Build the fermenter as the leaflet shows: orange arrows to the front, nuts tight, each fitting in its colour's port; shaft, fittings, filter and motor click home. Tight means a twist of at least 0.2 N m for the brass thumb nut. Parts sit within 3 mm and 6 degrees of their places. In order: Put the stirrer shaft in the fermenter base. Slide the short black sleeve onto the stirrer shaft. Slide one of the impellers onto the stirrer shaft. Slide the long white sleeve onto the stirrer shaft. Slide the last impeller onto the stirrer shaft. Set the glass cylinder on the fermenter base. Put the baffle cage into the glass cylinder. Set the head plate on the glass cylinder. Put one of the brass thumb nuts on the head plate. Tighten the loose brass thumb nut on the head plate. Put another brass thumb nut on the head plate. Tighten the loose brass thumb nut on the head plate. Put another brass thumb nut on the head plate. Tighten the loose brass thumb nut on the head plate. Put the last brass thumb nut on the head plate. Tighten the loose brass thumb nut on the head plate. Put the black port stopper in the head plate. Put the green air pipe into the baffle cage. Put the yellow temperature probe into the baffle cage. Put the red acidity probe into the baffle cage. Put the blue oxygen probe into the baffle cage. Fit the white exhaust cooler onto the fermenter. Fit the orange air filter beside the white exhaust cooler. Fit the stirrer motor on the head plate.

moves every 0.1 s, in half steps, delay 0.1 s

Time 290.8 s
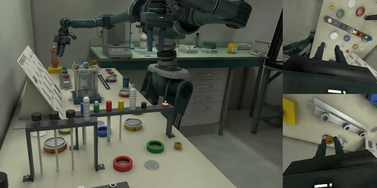C519 R368574655483596476581500442025e444519702 L507533471500600500410500456034e579498476

B513487438
B511489448
B508493463
B504497481
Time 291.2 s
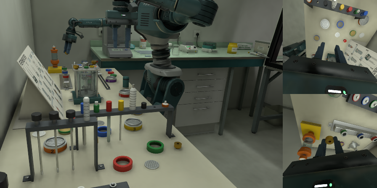C519 R371574683479595479571500430025e454519717 L480533479500600500405501470034e552498473

hold
hold
hold
hold
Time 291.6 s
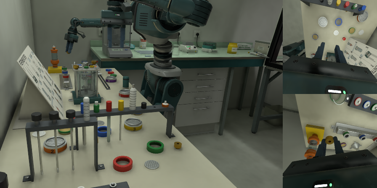C519 R372574684479596479571500429025e454519718 L479533479500600500404500471034e551498473

hold
hold
R499496481500482500500
R495494460500462500500
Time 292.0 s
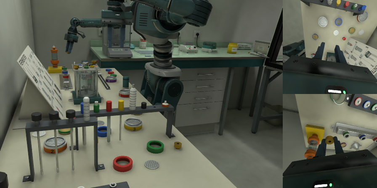C519 R372573683480595478574500432025e454519717 L479533479500600500404500471034e550498473

R494492443500446500500
R493490433500438500500
R495490430500434500500
R495490430500432500500
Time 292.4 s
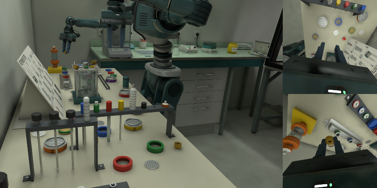C519 R370572669491596472595500470025e446523709 L479533479500600500404500471034e550498473

R494488431500432500500
R494488431500432500500
R498488432500432500500
R501490436500432500500
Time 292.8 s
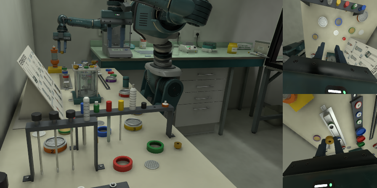C519 R369569655506596471598499519025e436523696 L479533479500600500404500471034e550498473

R502490437499432502500
R502488437499432502500
R503488439500432500500
R505488440500430500500
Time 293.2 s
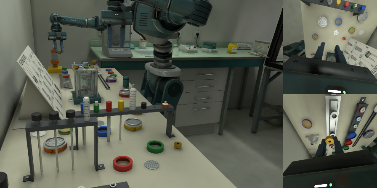C519 R370567641519595477577500564025e429521682 L479533479500600500404500471034e550498473

R507490441500430500500
R508490442499432502500
R510488443499432502500
R512488444500432500500
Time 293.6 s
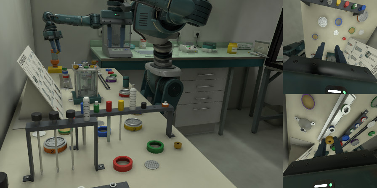C519 R372565629528596489536500593025e424517667 L479533479500600500404500471034e550498473

R513488445500432500500
R513490445500432500500
R515490446500432500500
R517490447500432500500
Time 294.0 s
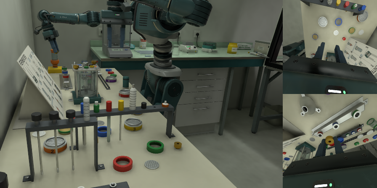C519 R375563617529595504487500599025e423513653 L479533479500600500404500471034e550498473

R519488448500432500500
R521488448500432500500
R521488448500432500500
R523490449498432499500
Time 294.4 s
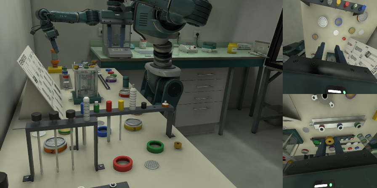C519 R379560606523595518441499580025e424511644 L479533479500600500404500471034e550498473

R525490450498432499500
R525490450500432500500
R526488448500432500500e503478479
R529488447498432499500e502474485
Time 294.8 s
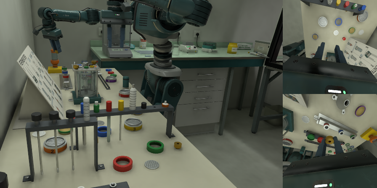C519 R384558595512595527409499542025e425509639 L479533479500600500404500471034e550498473

R532488449498432499500e501480487
R534490450500432500500e503482488
R535490451500432500500e502474489
R536490450498432499500
